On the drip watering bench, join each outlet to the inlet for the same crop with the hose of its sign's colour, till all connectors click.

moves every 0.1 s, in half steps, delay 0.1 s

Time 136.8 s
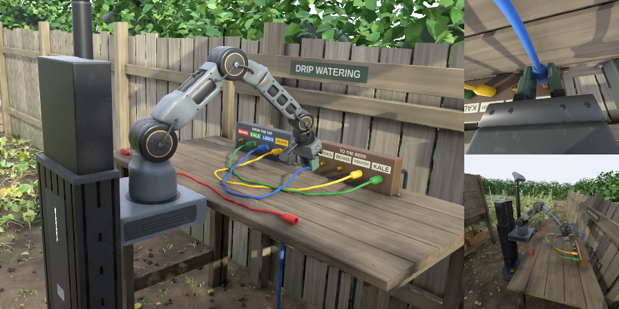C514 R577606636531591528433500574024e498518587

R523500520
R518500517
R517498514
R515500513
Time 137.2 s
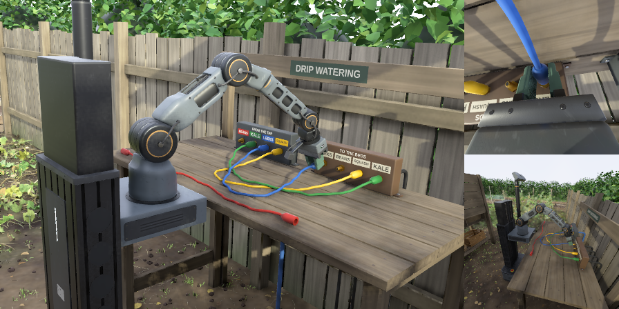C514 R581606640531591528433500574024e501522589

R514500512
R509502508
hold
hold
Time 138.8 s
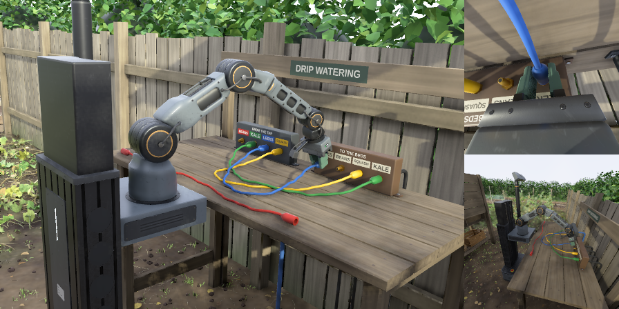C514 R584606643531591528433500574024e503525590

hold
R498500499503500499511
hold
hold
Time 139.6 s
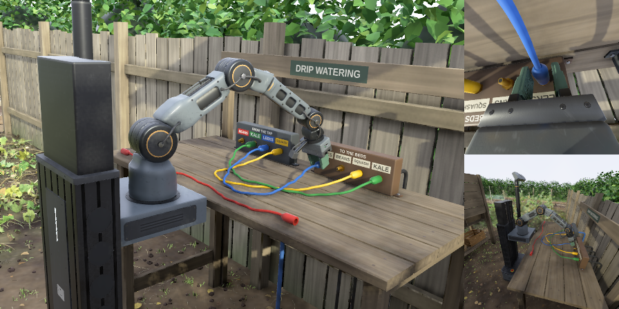C514 R584606643531591529433500574035e503525590

R492480493
R484460479500504500500
R473448454500514500500
R466450432500524500500
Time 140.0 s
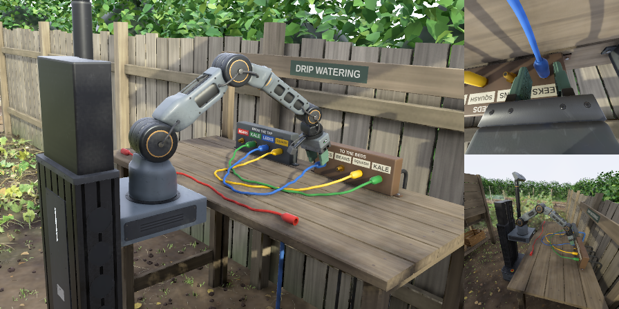C514 R581599638533591527436500577041e499518587

R465470417500530500500
R468490412500536500500
R470502411499538502500
R469504413499538502500
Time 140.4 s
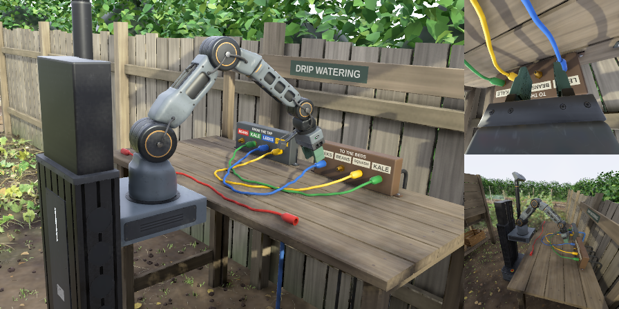C514 R574595620538590519457499590041e490508579

R470504411499538502500
R470504411498540499500
R470504411498540499500
R468504412500538500500
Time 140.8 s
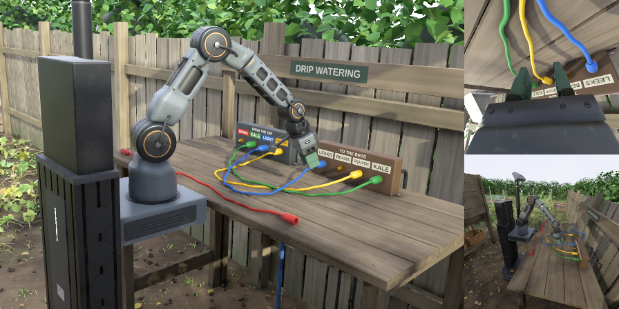C514 R568596602542590507484500599041e484502573

R468504412499538502500
R469504410499538502500
R468504412499538502500
R468504412500538500500
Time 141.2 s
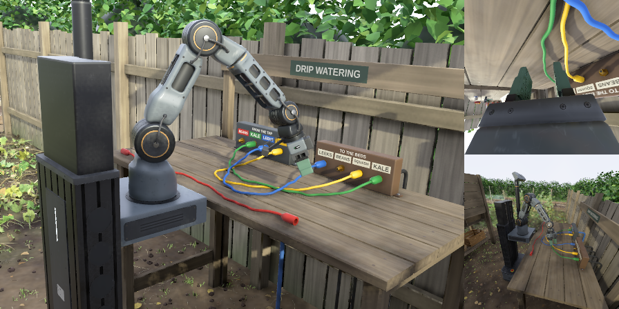C514 R561597583542591496511500599041e478498567

R469504413500538500500
R469504413499540502500
R468504412497540501500
R468504412498538499500
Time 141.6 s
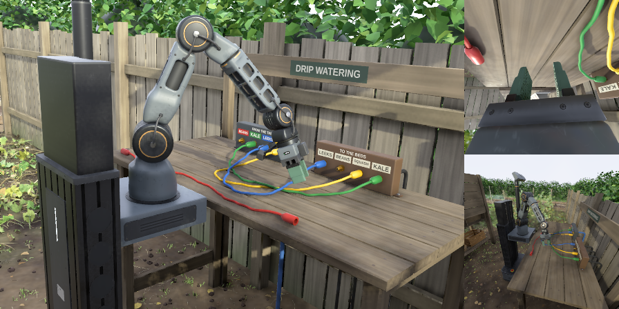C514 R555598564539591484539500592041e474496562

R468510412500538500500
R468514415499538502500
R467518416499538502500
R470520420500538500500
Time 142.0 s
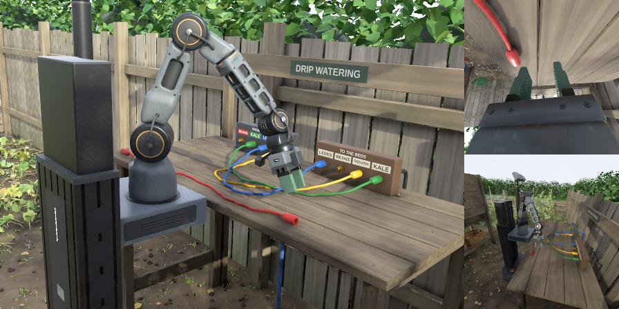C514 R548601546533591474562500578041e472496558

R474520434500530500500
R481514452499522502500
R491506476497512501500
R498502492
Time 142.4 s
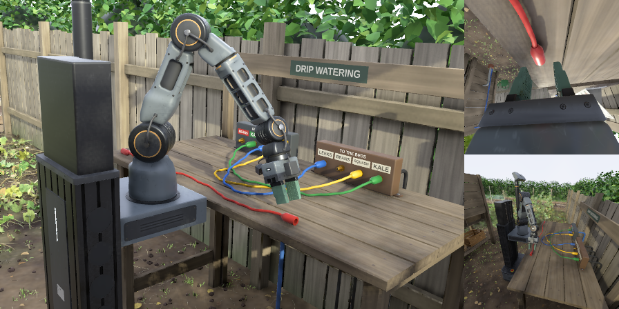C514 R544604536528591469575500566041e474496556

R500502500500500500500
hold
hold
R502514497
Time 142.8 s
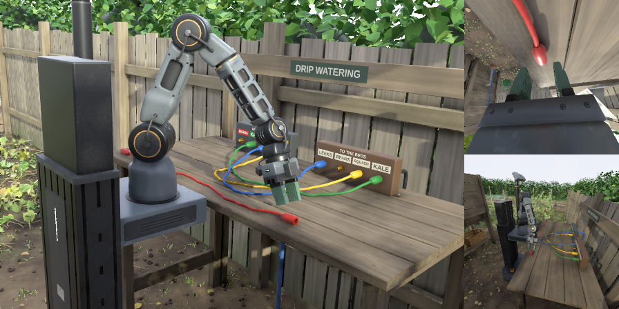C514 R544604536528591469575500566041e474496556

R503530495
R504540493
R506540494
R504536493
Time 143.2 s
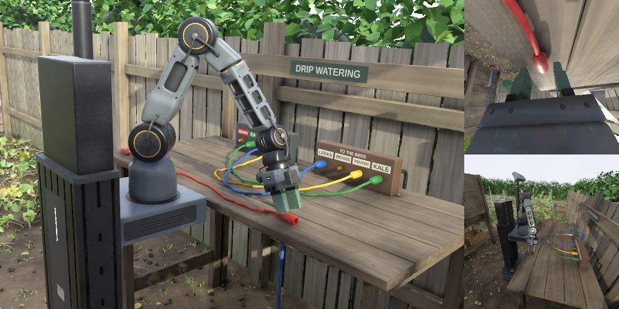C514 R545611534528591468575500566041e480499555

R503530495500498500460
R501518498
R500508500
hold
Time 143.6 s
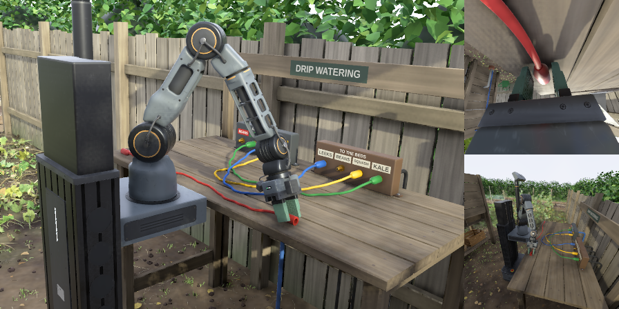C514 R545616534528591469574500567026e484501554

R500500500
hold
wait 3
R502474501
R508448507500496500500
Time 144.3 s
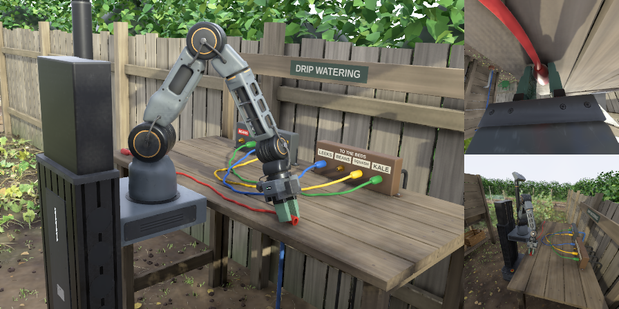C514 R545615534528591469574500567024e483500554

R523432525500486500500
R538436543500474500500
R550456557500466500500
R556480563500462500500
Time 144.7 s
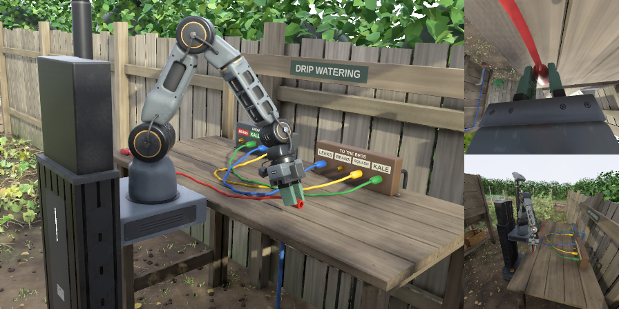C514 R551602540532591472565500576024e476497557

R560494565500460500500
R559496566501458498500
R557494565501458498500
R557494565501460498500
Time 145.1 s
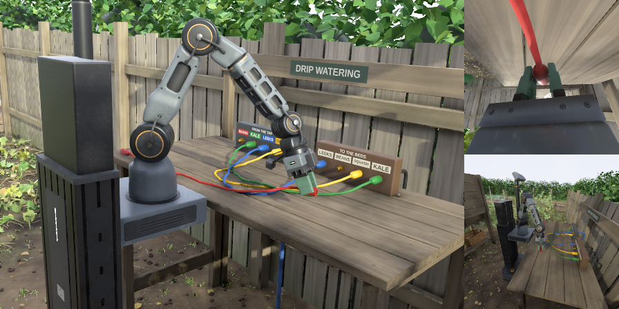C514 R563600554539591483540500591024e481500560

R557496565500460500500
R557496565500460500500
R555496564500460500500
R551496567501460498500
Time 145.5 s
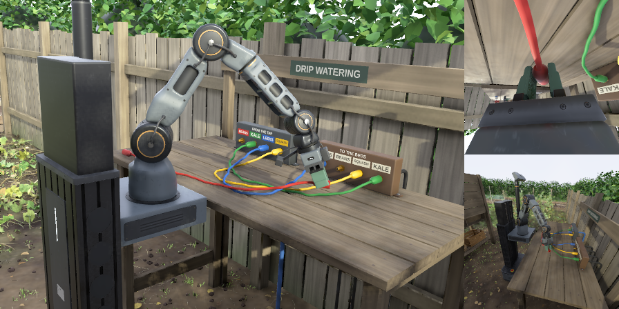C514 R575599568542591494513500599024e488503563

R543496569501458498500
R535496571500458500500
R525496572500460500500
R514498575500460500500
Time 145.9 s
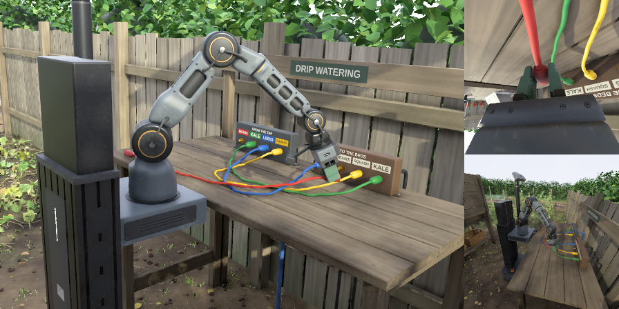C514 R583598582542591507483500599024e494507567

R503500578500460500500
R494500582500460500500
R486502584500460500500
R482504582501460498500
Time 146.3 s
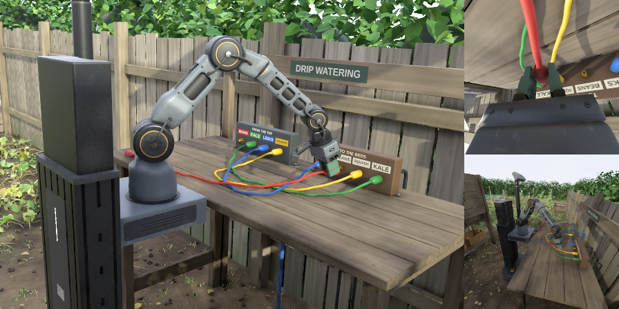C514 R583598599538591518456500590024e495510572

R488518581502462501500
R494532578502468501500
R505542559500480500500
R512542535500490500500
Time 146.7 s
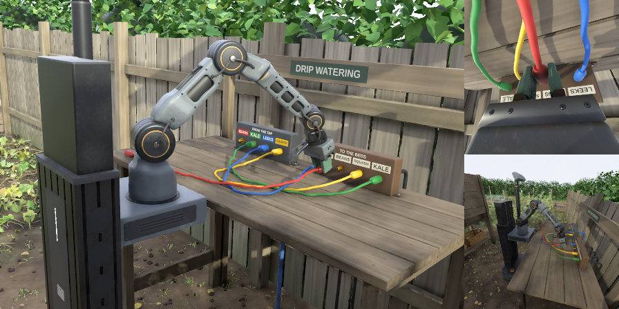C514 R581603616532591528435500576024e499515577

R510528515
hold
hold
hold
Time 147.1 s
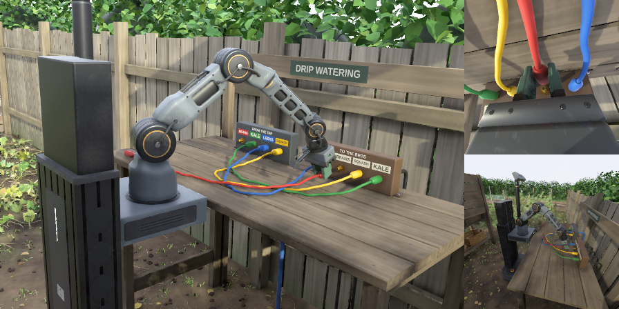C514 R583608619531591528433500574024e501517579

R516494505
R530490513
R536490518
R533494524
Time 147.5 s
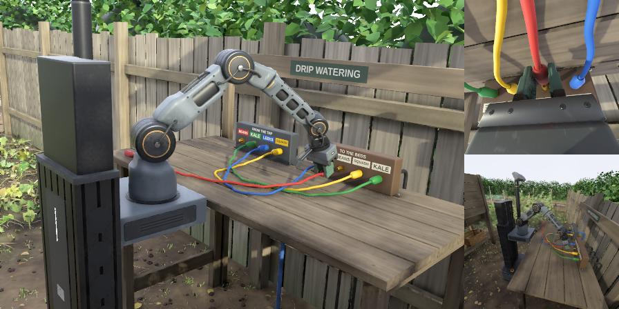C514 R587607620531591528433500574024e504520580

R528496523501500498500
R523500520
R518502517
R517500514
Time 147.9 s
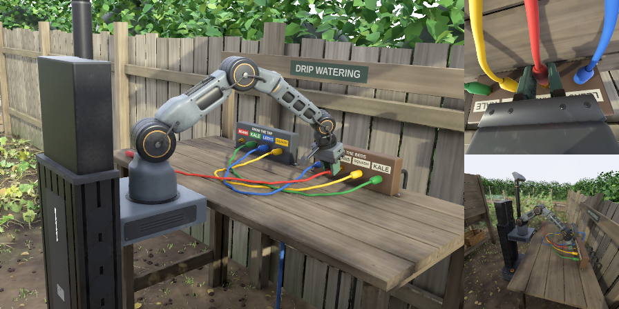C514 R592606625531591529433500574024e507525582

R515500513
R514498512
R508500509
hold
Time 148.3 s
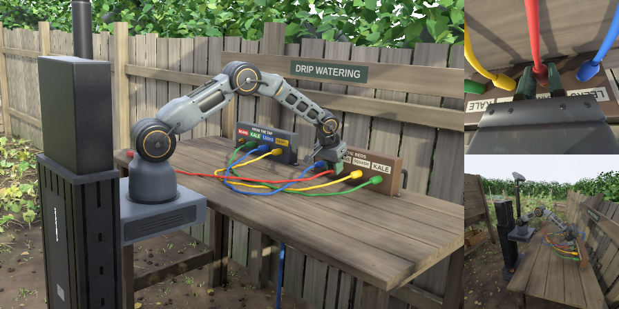C514 R595606627531591528433500574024e508528583

hold
hold
hold
R513500510
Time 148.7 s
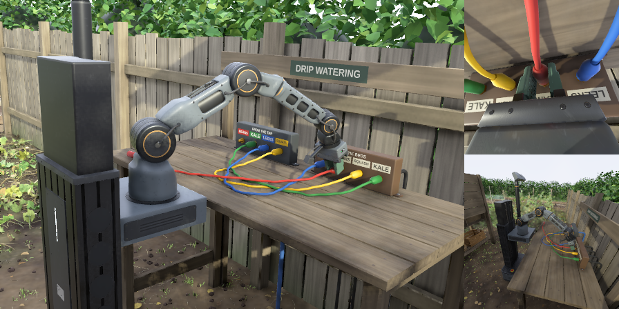C514 R595606627531591528433500574024e508528583

R520500516
R525500521
R526500522
R523500520
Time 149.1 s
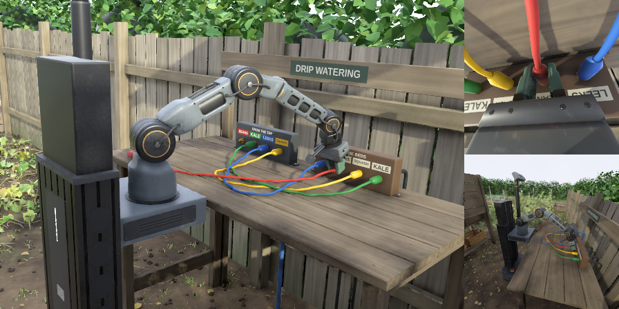C514 R597606629530591528433500574024e510532584

R520500516
R515500511
R507500504
R502500501
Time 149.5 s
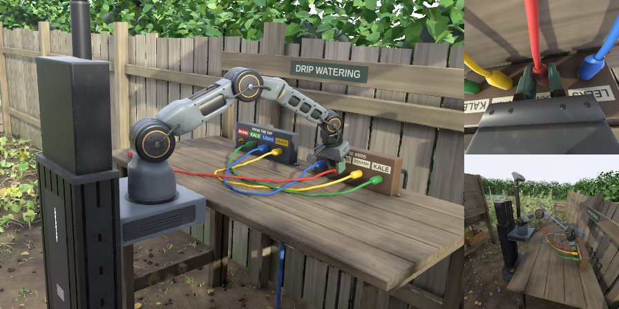C514 R597606629530591528433499574024e510531584

R499500497
R498500499
hold
hold
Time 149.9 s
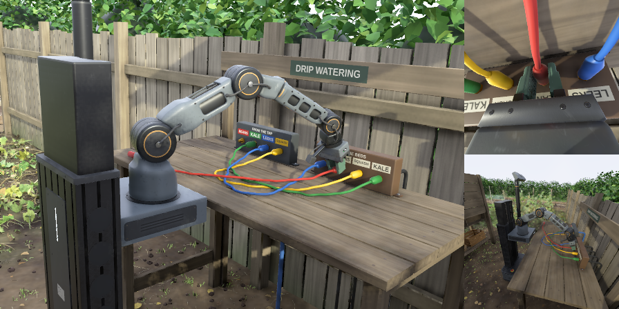C514 R597606629531591528433500574024e509530584

hold
hold
R498500499500500500511
hold
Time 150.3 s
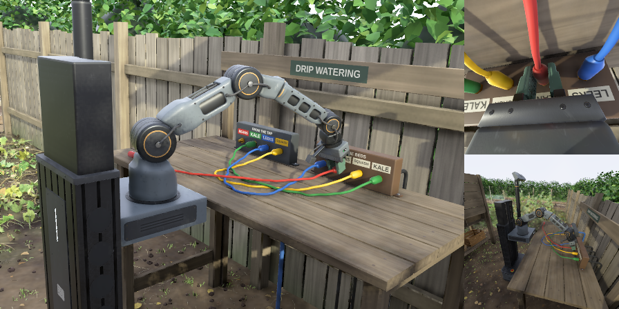C514 R597606629531591528433500574024e509530584

hold
hold
hold
hold
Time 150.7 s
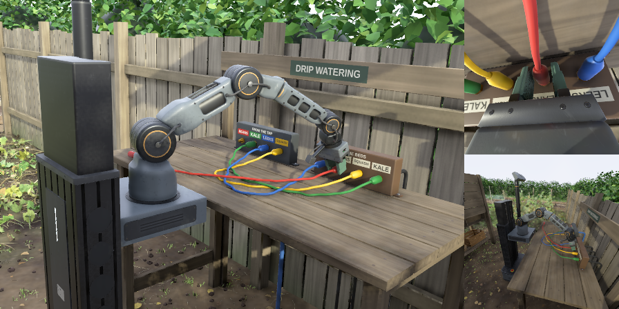C514 R597606629531591528433500574035e509530584

R498496499500500500506
R490476494
R475456490500498500500
R447446495501490498500
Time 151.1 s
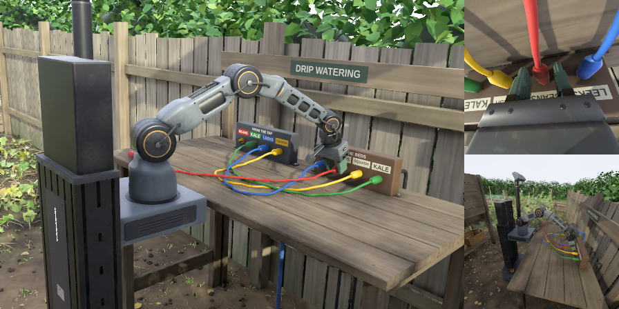C514 R595603628531591528433500574041e507525583

R420452507500482500500
R400470521500478500500
R392490530500474500500
R389502535502472501500
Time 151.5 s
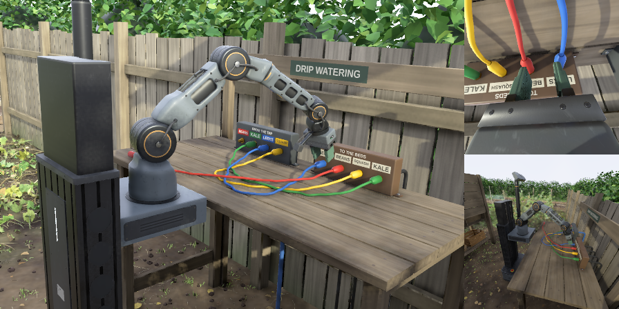C514 R578595630528590532424500565041e494512581

R389502535502470501500
R389502535500472500500
R389502535500472500500
R388502537500472500500
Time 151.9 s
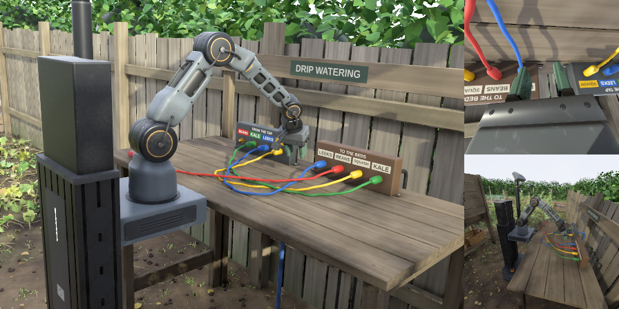C514 R555595637522590538412501548041e483504581

R389502535502472501500
R389504535502470501500
R389502535502470501500
R389502535499472502500
